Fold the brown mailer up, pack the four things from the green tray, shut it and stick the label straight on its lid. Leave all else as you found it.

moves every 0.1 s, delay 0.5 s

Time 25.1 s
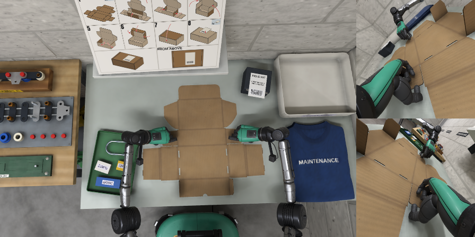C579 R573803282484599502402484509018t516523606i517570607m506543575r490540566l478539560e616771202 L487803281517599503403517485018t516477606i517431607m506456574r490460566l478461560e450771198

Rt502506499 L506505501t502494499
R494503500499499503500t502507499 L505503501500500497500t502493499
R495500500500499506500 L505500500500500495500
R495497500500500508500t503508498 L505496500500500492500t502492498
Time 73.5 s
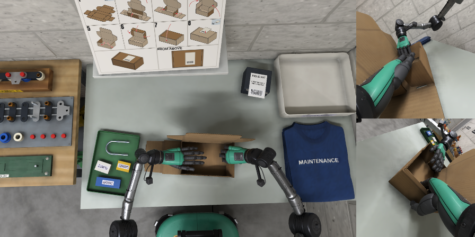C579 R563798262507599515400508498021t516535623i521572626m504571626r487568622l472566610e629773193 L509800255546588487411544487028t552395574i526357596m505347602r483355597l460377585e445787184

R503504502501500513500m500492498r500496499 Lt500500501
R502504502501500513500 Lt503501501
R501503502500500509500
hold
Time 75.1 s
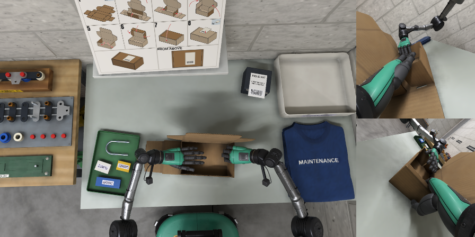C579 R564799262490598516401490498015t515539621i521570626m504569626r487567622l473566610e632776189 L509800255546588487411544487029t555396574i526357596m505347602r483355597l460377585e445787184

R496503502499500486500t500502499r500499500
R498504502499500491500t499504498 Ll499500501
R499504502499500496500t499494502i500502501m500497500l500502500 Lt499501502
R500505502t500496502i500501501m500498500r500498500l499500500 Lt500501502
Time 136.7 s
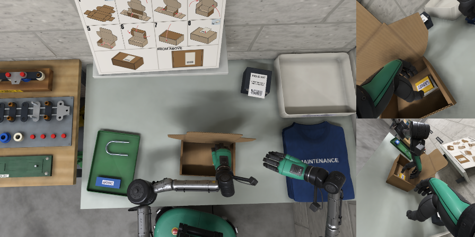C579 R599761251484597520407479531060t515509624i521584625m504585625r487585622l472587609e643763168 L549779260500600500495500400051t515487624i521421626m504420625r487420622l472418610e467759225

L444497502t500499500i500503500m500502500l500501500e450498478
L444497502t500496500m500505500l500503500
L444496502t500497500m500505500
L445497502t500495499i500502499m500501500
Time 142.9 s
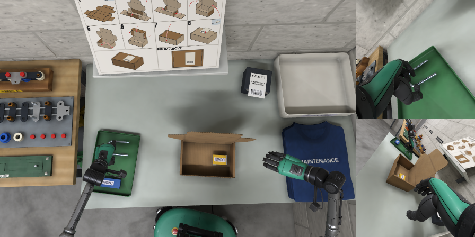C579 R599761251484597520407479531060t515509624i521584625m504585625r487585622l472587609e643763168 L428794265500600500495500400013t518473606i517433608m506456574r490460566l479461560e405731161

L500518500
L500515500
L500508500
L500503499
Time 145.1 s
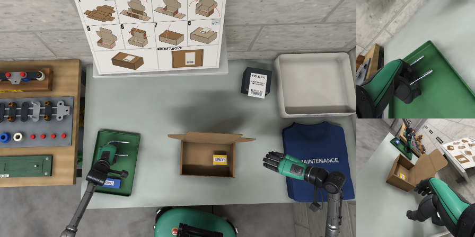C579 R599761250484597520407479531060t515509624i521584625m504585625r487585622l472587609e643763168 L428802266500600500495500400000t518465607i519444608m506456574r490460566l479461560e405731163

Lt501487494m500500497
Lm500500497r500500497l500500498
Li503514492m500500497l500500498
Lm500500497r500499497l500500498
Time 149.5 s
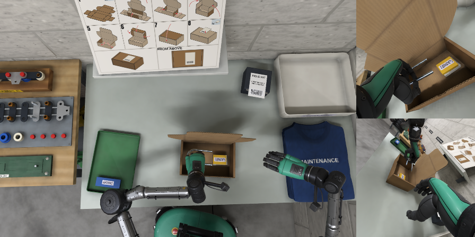C579 R599761251484597520407479531060t515509624i521584625m504585625r487585622l472587609e643763169 L523777255500600500495500400000t517463605i519445608m506455563r490457556l478458550e442759217

L499544501
L499542501
L500533500
L500522499e496505495
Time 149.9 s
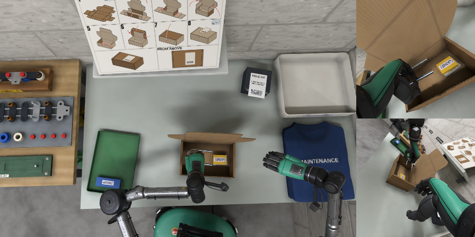C579 R599761251484597520407479531060t515509624i521584625m504585625r487585622l472587609e643763169 L523778255500600500495500400000t517463605i519445608m506455563r490457556l478458550e442759217

L500513499e497501497
L500507499t501491497i503511492
L500504499t500497499i501504498
Lt500500499i500499500
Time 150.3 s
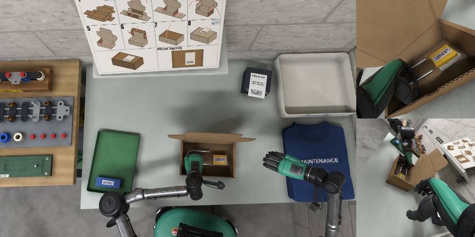C579 R599761251484597520407479531060t515509624i521584625m504585625r487585622l472587609e643763169 L522797255500600500495500400000t518463605i519446608m506455563r490457556l478458550e439765213

Lt500501499
Lt500502499i500498500
Lt500502500i500498500
Lt500506500i499493499m500500502r500501501l500501501
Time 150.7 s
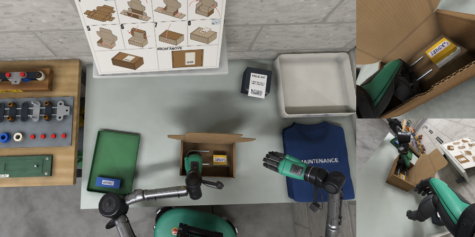C579 R599761251484597520407479531060t515509624i521584625m504585625r487585622l472587609e643763168 L522802255500600500495500400000t518464606i519446607m506455563r490457556l478458550e439767211

Lt499506501i499492500m500501506r500501502l501503503
Lt499503501r500501505l500501504
Lm500500506r500501504l500501504
Lm500500506r500501507l500500506
hold
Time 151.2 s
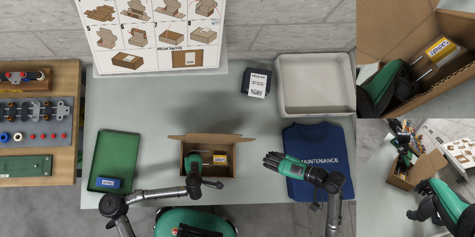C579 R599761251484597520407479531060t515509624i521584625m504585625r487585622l472587609e643763168 L522802255500600500495500400002t518466605i519443608m506455563r490457556l478458550e438767211

Lr500501505
Lr500500502
Lm500500501l501500501
L500497500
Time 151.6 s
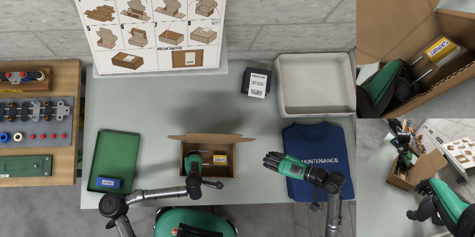C579 R599761251484597520407479531060t515509624i521584625m504585625r487585622l472587609e643763168 L522802255500600500495500400010t518471607i518436608m506456569r490459560l478460554e439767211

L499487500
L499475500
L500462500
L499453500
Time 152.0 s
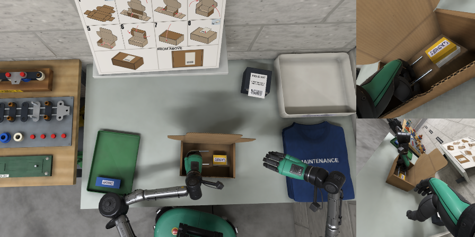C579 R599761251484597520407479531060t515509624i521584625m504585625r487585622l472587609e643763168 L522802255500600500495500400010t517471607i518435608m506456574r490460566l478461559e439767211

L495453499e502481508
L488459497t500503500i500497500
L477470495t499508500i499492500
L467482493t497512501i498487500
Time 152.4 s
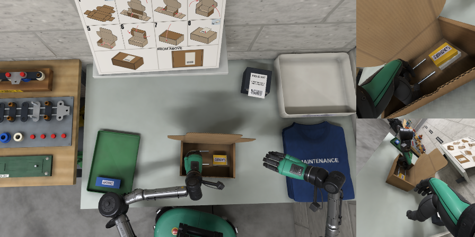C579 R599761251484597520407479531060t515509624i521584625m504585625r487585622l472587609e643763168 L522795255500600500495500400010t517471607i518435608m506456574r490460566l479461560e439766212

L458491492500501500500t497514506i498486506
L453496490t498510505
L451498489499501500500i499495504
L451499489t499503501
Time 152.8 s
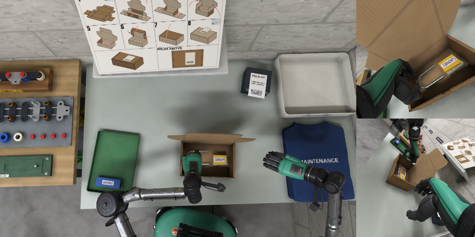C579 R599761251484597520407479531060t515509624i521584625m504585625r487585622l472587609e643763168 L519776254500600500495500400012t517472607i518434608m506456574r490460566l479461560e439758215

L451499490t500501501
L451499490500501501500
L451498490t501500500e479457432
L451498489500501500500e489462431
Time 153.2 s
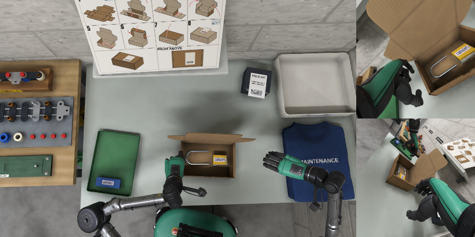C579 R599761251484597520407479531060t515509624i521584625m504585625r487585622l472587609e643763168 L500772251500600500494500400034t515487612i515418613m506456574r490460566l479461560e424754204

L451498489
L451498490
L452500491499500500500
L453503491499501500500
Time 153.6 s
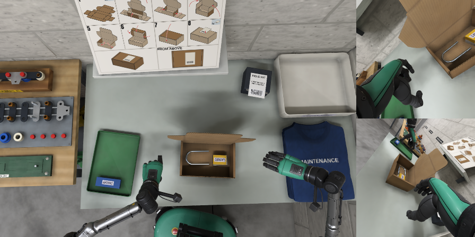C579 R599761251484597520407479531060t515509624i521584625m504585625r487585622l472587609e643763168 L479772246500600500492500400037t514489613i515418613m506456574r490460566l479461560e408740178

L456506491
L458509491
L461513491500501500500
L462515492e504505482
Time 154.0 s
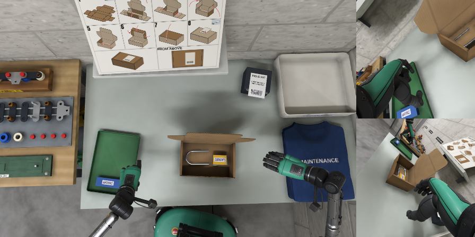C579 R599761250484597520407479531060t515509624i521584625m504585625r487585622l472587609e643764169 L458771241500600501491500400036t515489612i515418613m506456574r490460566l479461560e406726150

L462515492e503507486
L465514493
L479509495
L493503498
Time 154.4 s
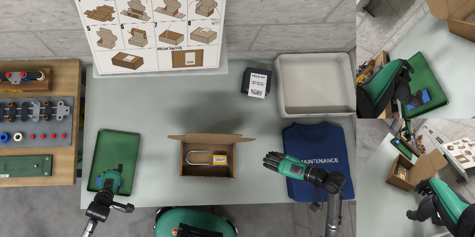C579 R599761251484597520407479531060t515509624i521584625m504585625r487585622l472587609e643764169 L438775237500600500490500400036t515489612i515418613m506456574r490460566l479461560e409723134

L500500500
hold
L500499500500501500500
hold
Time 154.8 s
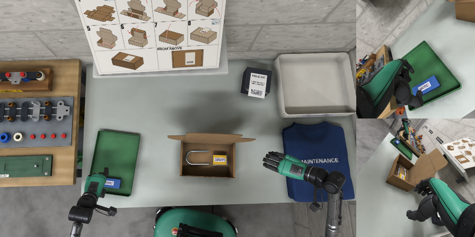C579 R599761250484597520407479531060t515509624i521584625m504585625r487585622l472587609e643763168 L423781234500600500490500400037t515489612i515418613m506456574r490460566l479461560e411725127

Lt500501501i500499502m500500501
Lt501505506i501494507m499499512r499500503l500501501
Lt501512510i503485510m498489532r499499525l501503513
Lt498518509i504480508m498461546r497474551l499491537
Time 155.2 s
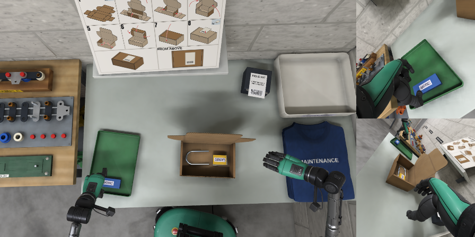C579 R599761251484597520407479531060t515509624i521584625m504585625r487585622l472587609e643763168 L422781234500600500490500401037t515489612i515418613m506456574r490460566l479461560e411725127

Lt500518505i505484503m498441537r495447552l495459547
Lt502511501m499449518r498436529l491434528
Lt501504500i502498500m500476503l494450509
Lt499502500m500490500l499476496
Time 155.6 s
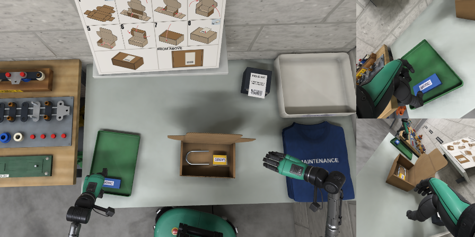C579 R599761251484597520407479531060t515509624i521584625m504585625r487585622l472587609e643763168 L422781234500600500489500401042t516492616i515413618m506457581r490460568l479461560e411725127

Lr501493499l501492497
Ll500493496
hold
L500501500t500495501i500510501m500505499r500506500l499506503
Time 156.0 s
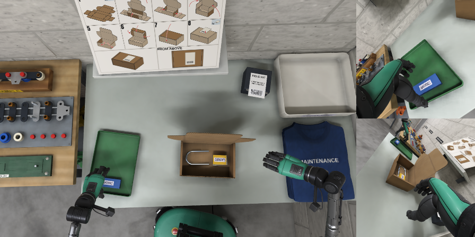C579 R599761251484597520407479531060t515509624i521584625m504585625r487585622l472587609e643763168 L422781234500600500489500401096t516511623i520395624m504399625r486405624l473413609e411725127

L501504500t500489501i500516501m500511499r500512500l500511505
L501506500t500485501i500515501m500511500l500511505
L501506500t500486500i500512500m500513500r500511500l500510502
L500506500t500487500i500506500m500513500r500511500l500505501
L500506500t500494500i500505500m500511500r500511500l500503500
